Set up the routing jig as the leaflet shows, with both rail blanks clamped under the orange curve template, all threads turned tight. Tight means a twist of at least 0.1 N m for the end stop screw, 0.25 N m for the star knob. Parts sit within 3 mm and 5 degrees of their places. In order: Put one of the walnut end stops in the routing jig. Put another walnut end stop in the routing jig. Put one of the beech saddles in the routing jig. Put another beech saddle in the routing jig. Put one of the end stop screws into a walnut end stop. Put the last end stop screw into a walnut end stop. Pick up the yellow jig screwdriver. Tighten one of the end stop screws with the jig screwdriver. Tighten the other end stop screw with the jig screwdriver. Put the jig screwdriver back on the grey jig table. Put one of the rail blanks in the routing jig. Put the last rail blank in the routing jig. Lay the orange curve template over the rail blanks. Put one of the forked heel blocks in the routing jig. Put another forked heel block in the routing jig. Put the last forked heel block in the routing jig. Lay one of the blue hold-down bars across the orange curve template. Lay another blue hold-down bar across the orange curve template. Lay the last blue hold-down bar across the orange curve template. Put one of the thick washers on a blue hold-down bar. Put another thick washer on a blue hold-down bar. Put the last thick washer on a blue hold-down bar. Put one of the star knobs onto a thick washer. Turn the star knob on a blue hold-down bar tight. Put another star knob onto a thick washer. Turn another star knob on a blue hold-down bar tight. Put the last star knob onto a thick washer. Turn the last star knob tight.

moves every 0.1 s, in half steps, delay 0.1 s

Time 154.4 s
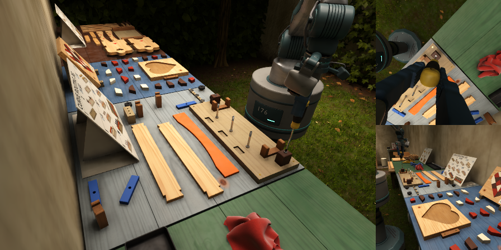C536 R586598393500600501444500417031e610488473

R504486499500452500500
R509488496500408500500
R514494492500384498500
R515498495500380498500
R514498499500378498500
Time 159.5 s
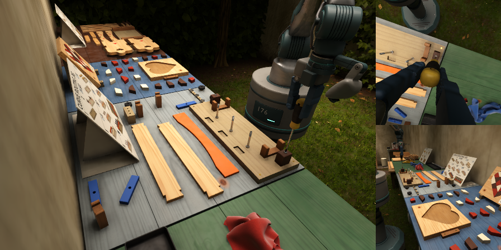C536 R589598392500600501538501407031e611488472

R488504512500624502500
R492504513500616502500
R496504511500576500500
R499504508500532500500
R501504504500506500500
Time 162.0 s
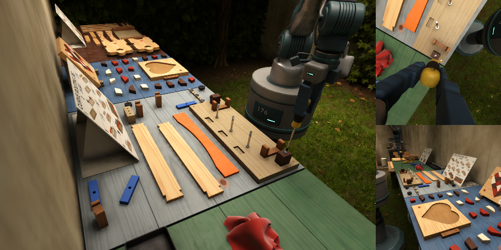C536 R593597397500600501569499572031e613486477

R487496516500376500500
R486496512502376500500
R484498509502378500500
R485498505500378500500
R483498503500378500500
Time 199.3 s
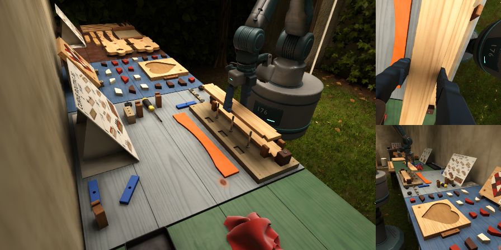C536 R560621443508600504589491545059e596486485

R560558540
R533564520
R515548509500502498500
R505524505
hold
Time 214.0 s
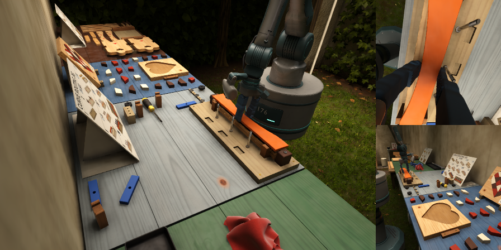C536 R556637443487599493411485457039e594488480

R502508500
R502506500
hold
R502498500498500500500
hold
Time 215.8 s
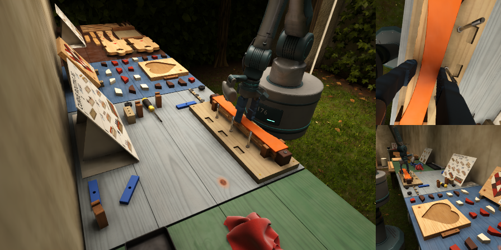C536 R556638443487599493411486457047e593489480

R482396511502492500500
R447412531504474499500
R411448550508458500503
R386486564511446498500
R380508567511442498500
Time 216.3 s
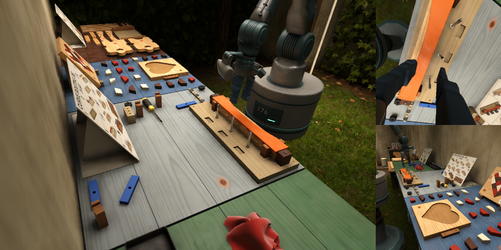C536 R547618448488599493419486443047e601483494

R379522569510442500500
R379524571510442500500
R381524569510442500500
R381524569508442500500
R381526569508442500503
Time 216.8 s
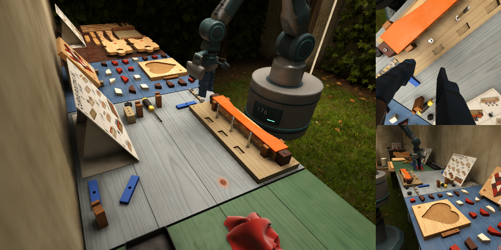C536 R520622462493600495452493412050e581489495

R381524569508442500500
R381524569509442498500
R383524568507442497500
R390526563505446497500
R404528555504452499500
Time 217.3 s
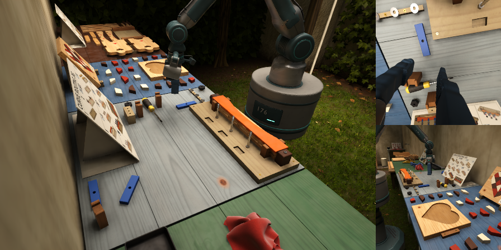C536 R487629481498600499506499400053e559502499

R431526542504466501500
R458522527502478500500
R481512513
hold
R500498500502500502500
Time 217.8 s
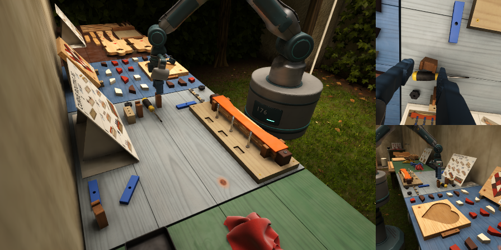C536 R471635490500600500532500405053e547513502

hold
hold
R502512500
R502528500
R502538502500498500500
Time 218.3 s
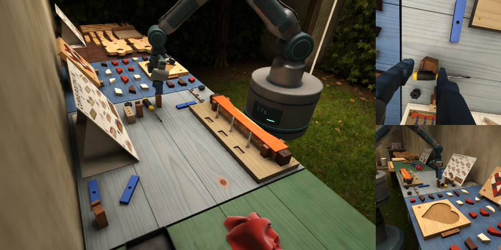C536 R471635490499600500532501405053e547514502

R502536502
R502532502
R502530500
R502524502
R500516502
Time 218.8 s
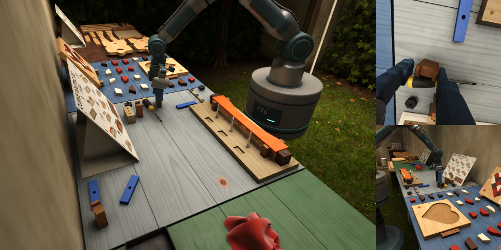C536 R471645490500600500533500406053e543518501

hold
hold
hold
R504496501500500500460
R504498501500500500460
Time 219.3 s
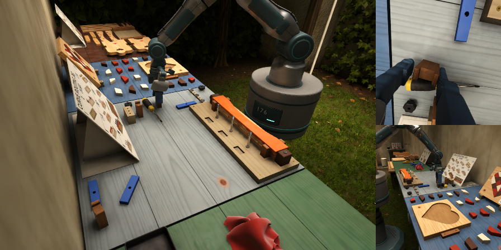C536 R470647491500600500533501406053e542520501

R502498500500500500460
R502498500500500500490
R502498500500500500490
R504498501500500500490
hold
hold
R502498500
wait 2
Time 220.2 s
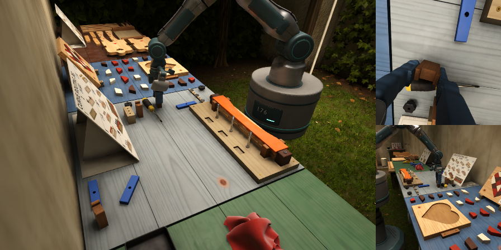C536 R470647491500600500533500406043e542520501

R509484498
R518468491
R543456476500498502500
R571454460500496500500
R596462445500494500500
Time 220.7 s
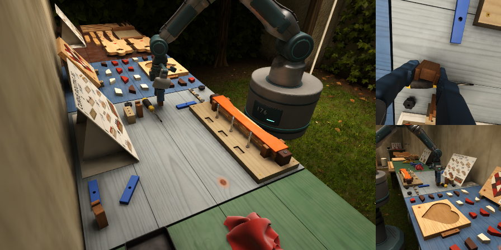C536 R474643489499600500533500406043e545515501

R605468438500494500500
R598480443500494498500
R584484453498496498500
R561492467498496498500
R545492476
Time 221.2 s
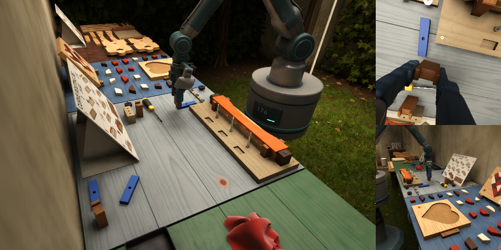C536 R497636475499600501538501407043e560502494

R546494474
R559492466500496500500
R582492452500494500500
R601490442500494500500
R603494440500494500500
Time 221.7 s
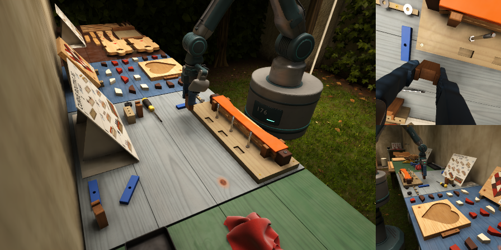C536 R508635468499600500540501408043e568498490

R594496446
R568502462498496498500
R545504476
R522504490498498498500
hold
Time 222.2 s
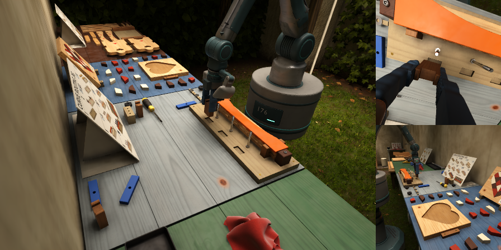C536 R530635455499600501544501410043e578493485

R502498500
hold
hold
hold
R500514500
R498528500
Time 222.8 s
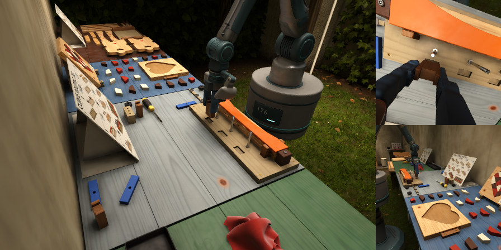C536 R531636454500600500545500410043e578493484

R498532500
R500522500
R502516500
R502514500500500500500
R502508500
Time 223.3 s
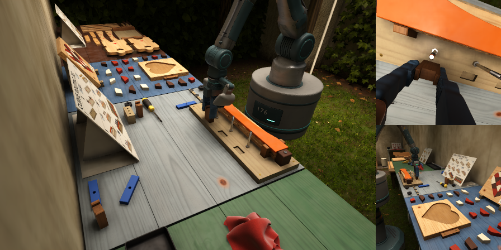C536 R531642454500600500544501410043e574497482

hold
hold
R502498500
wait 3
R502498500500500500511
hold
hold
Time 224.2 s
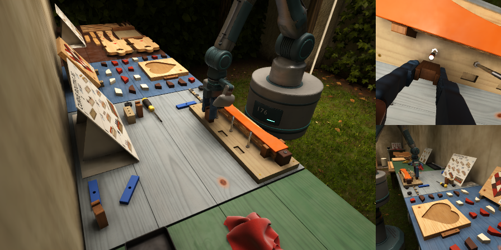C536 R531643454500600501545501410045e573498481

hold
hold
hold
R502474498
R504448499
R502410498
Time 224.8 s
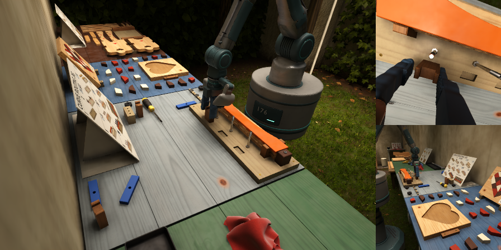C536 R531641454500600501545500410054e574497482

R496392501
R460394507
R420418513
R386462519
R372500523
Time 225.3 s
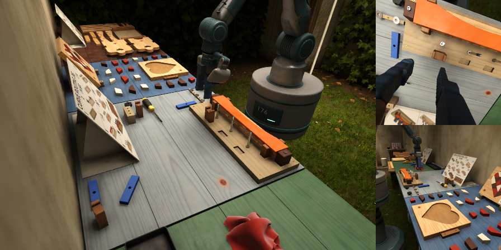C536 R521618455500600500545500411054e583489490

R367524524
R365528523
R367530524
R367530524
R367530524
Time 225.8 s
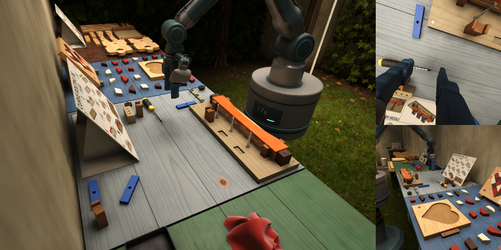C536 R487624461501600500545500411054e562503489

R369530524501502504500
R378532522
R393532518
R422530514
R451524509
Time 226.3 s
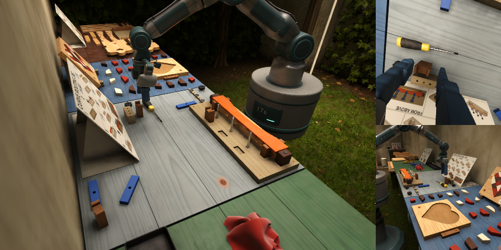C536 R457632466500600501544500410054e541524490

R479514504
hold
hold
hold
R500510502498500502500
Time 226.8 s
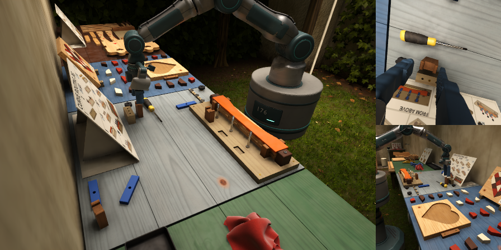C536 R452635467500600501544501410054e537531490

R500524502
R500536502
R502536500
R502534500
R502530500
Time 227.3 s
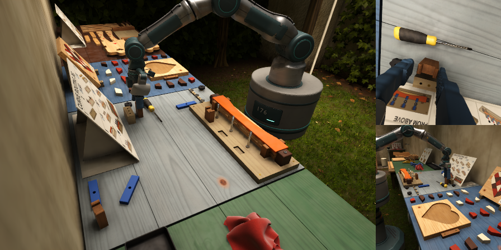C536 R452641467499600500544500410054e535534490

R502522502
R502516502
hold
hold
hold
